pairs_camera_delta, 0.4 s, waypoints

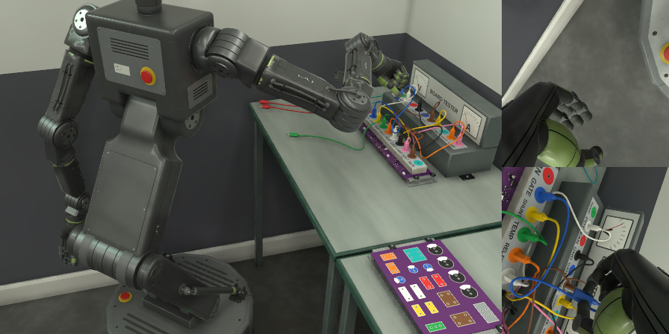R 460 -213 1569, 64 77 0, 37 -31 88, 2, tips 18 34 106, 19 56 107, 6 45 62, -10 43 56, -22 42 50. L -597 319 1748, -6 96 -27, 30 -24 -92, 36, tips 15 -21 124, 21 -72 126, 4 -73 125, -12 -73 122, -27 -75 109. Base. Camera 1668, -1 -83 -55

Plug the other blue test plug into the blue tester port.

R: position x=+50 y=-11 z=+16 rotation rx=-0.6 ry=+16.0 rz=-6.9 grip=-1 thumb thumb_x=+1 thumb_y=+10 thumb_z=-5 index index_x=+2 index_y=-9 index_z=-5 middle middle_x=+0 middle_y=-1 middle_z=+1 ring ring_x=+0 ring_y=+0 ring_z=+0 little little_x=+0 little_y=+0 little_z=+0 | L: position x=+0 y=+0 z=+0 rotation rx=-0.3 ry=+0.4 rz=-0.1 grip=+1 thumb thumb_x=+0 thumb_y=+0 thumb_z=+0 index index_x=+0 index_y=+0 index_z=+0 middle middle_x=+0 middle_y=+0 middle_z=+0 ring ring_x=+0 ring_y=+0 ring_z=+0 little little_x=+0 little_y=-1 little_z=+0 | base forward=+0 left=+0 turn_left=+0.0
